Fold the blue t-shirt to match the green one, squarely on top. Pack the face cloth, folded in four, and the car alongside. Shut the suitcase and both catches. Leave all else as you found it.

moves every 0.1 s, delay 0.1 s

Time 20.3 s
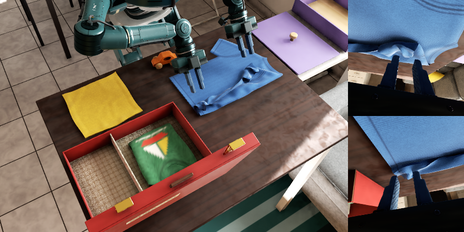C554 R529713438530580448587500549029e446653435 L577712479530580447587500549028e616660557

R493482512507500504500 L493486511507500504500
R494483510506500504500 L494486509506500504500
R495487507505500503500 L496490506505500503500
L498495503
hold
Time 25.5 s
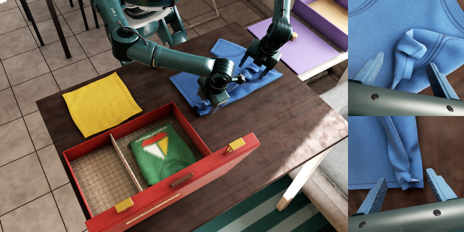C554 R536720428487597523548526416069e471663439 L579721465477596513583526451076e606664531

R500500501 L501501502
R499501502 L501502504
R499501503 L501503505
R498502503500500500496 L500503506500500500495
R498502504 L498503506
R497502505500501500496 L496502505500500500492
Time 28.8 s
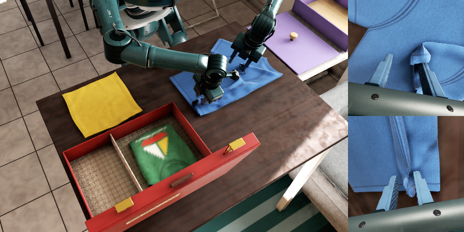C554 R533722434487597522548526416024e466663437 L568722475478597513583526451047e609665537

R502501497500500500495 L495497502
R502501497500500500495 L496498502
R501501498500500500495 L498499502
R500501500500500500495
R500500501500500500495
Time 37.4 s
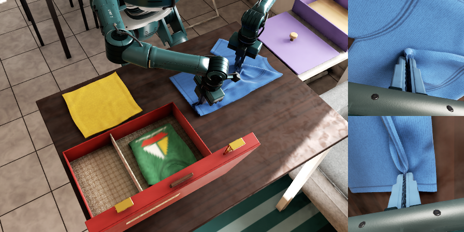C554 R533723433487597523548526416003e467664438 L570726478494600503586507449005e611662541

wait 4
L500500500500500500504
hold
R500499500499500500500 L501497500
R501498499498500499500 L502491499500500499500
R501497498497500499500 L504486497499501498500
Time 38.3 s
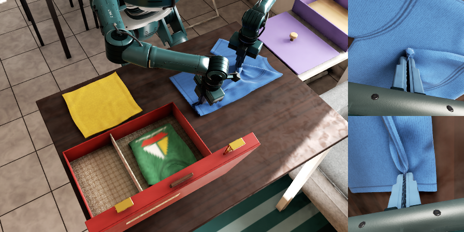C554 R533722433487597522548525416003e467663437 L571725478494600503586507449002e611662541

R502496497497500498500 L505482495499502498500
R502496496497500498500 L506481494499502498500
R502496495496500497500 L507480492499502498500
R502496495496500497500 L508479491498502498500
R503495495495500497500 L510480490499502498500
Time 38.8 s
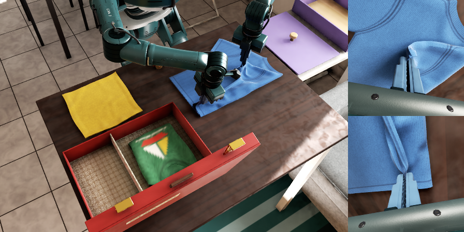C554 R534720431491598516549518414003e465662437 L574715475498600502584503447002e610657540

R504495494495500498500 L512480487499502498500
R504495493495500498500 L513480485499503499500
R505495492496500497500 L515481482499503499500
R505495492495500497500 L517482480500503500500
R505496492496500497500 L517486479500503500500
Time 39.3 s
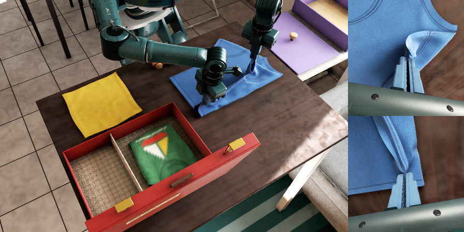C554 R536718427496600507549508413003e464660437 L581705467500600500582500443002e608653537

R505497492496500498500 L517491480
R505498492497500498500 L516494480500502499500
R504499492498500499500 L515496480
R504499492498500499500 L514497481499502500500
R504499493 L513498482
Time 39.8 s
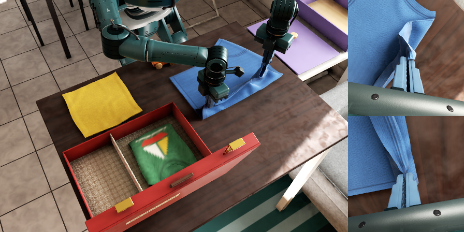C554 R539716423499600502549502413003e465659437 L589701456500600501580500440002e603652530

R504499494 L512499484500501500500e489497487
R503500494499500499500 L510499485500501500500
R502500496 L508499489
R501500498 L504500494
hold
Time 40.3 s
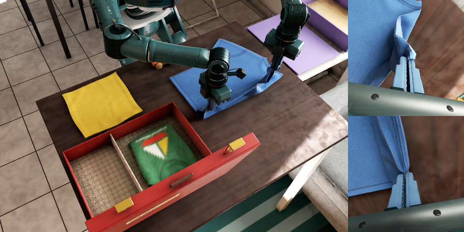C554 R540716420500600500549500413003e466659438 L595700449500600500579501438002e598652523

L500500500
hold
hold
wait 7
R499500502498500499500 L498501504499500498500
R498501503496500498500 L496501508497500496500
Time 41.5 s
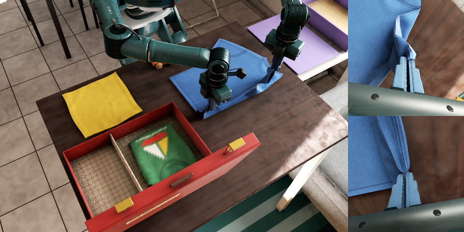C554 R540716420500600500549500413003e467659438 L595700448500600500579500438002e598652523

R498501503495500497500 L494502511496500495500
R498501503494500497500 L493503512496500495500
R498501504493500496500 L492505514496500495500
R497501505493500496500 L492505515495500494500
R497502506493500495500 L491506515494500493500
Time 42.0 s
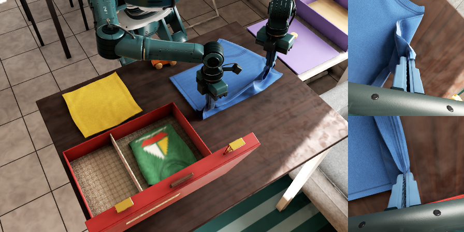C554 R539717422506599489549487414003e461658436 L591702455509599492578488439002e604651531

R497502505492500495500 L491508515494500492500
R497502505491500495500 L491510516494499492500
R497503505490500494500 L491512516493499492500e507498514
R497504506490500494500 L491514515492498491500
R497503505490500494500e490497499 L490515514492498491500
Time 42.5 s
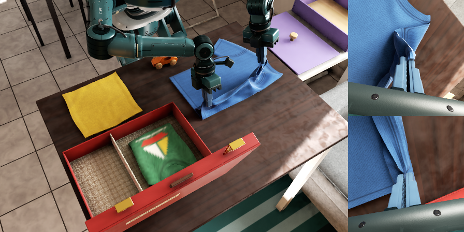C554 R538718425516595473547469417003e455657435 L586707463524595480576469442002e609651539

R498503504490500494500e494495500 L491516513493499492500
R498504504490500495500e493500499 L492517512493499492500
R498504504490500495500e495503499 L493516510494499493500
R498504503491500495500e495503499 L494516508495500493500
R498505503492500496500e496503499 L495516507495500494500
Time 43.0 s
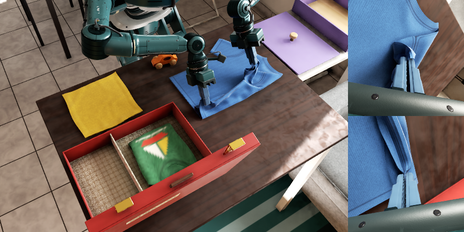C554 R537720427525587457543450425003e451657435 L582715469537587469571452449002e610653542

R498505502493500496500e499502500 L496516506495500494500
R499504502493500496500e500502500 L497515505496500495500
R499503502494500497500e498504499 L497512503497500496500
R500502501497500498500 L498507502
L499503501499500499500
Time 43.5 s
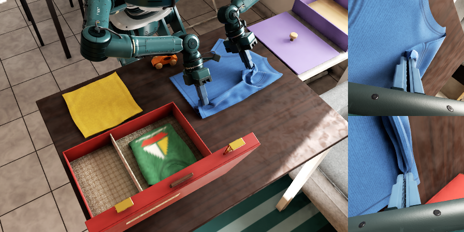C554 R536722429530579447539439431003e450658435 L580722472544581462566442453002e610657540

R500500500
hold
hold
L499500502
R499501500 L497501504
L496501506
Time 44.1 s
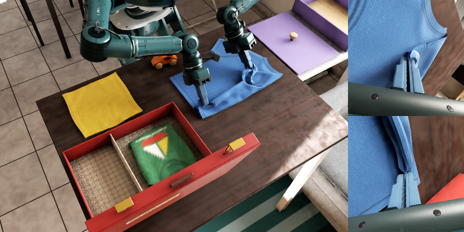C554 R536722429531579447539439431003e450659435 L579723473545581462566441453002e610657540

R498502500 L496502507
L496502508
R498501501 L495502508
L495501506
R499501500 L496502505
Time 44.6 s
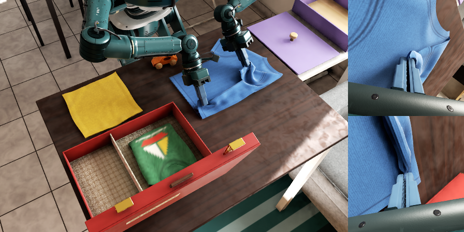C554 R535723429531579447539439431003e449659435 L577723476545581462566441453002e610658540

L498501503
hold
hold
L500500500
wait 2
R499500500502500502511 L500500500502500502512
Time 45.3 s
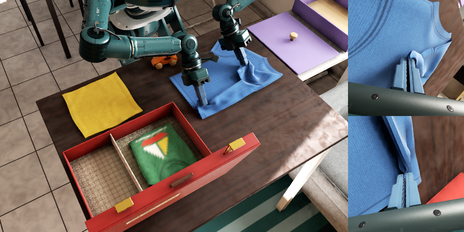C554 R535723429530579447539439431003e449659434 L576724478545581462566441453002e610658540

R499499501505500503500 L500499500504500504500
R498499503507500504500 L499499501505500506500
R497500505508500504500 L497500503506500507500
R496501506509500505500 L495500504506500508500
R495501507510500506500 L494500505507500509500
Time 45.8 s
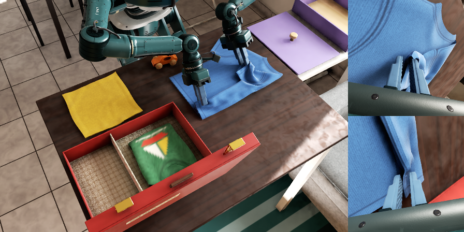C554 R534723430526585454542447426014e449658435 L576724478538587468570450449014e611658542

R493501509511500506500 L493501507508500510500
R493500510512500507503 L492501508509500511503
R492500510512500507500 L491500509508500510500
R492500512511500507500 L491500509508500509500
R491501513511500507500 L490499510507500509500
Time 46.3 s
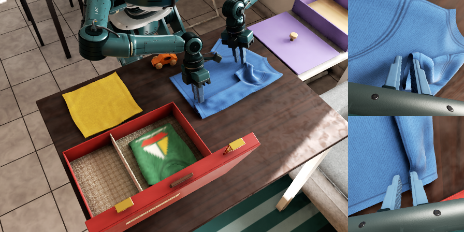C554 R531723435516595472547468418017e449657435 L572724482522596481577471444017e612658544

R491500514511500506504 L490498511507500508504
R491497514509500505500 L491497512506500507500
R491493513507500504503 L493494511504500505504e502495506
R492488512505500503500e498491501 L495489510503500504500
R493482511503500502503 L496484509503500503503
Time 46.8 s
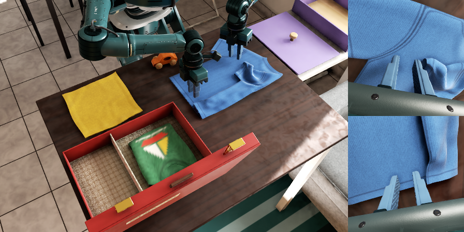C554 R526722442506599489549487414024e448657435 L567722488510599492580487442025e613658546

R494478511503500502500 L497480508502500503500
R495477510503500502503 L497480508502500502500
R496477509502500501500 L498481507502500502500
R496480508502500501500 L498483506
R498488504 L499490503501500501500
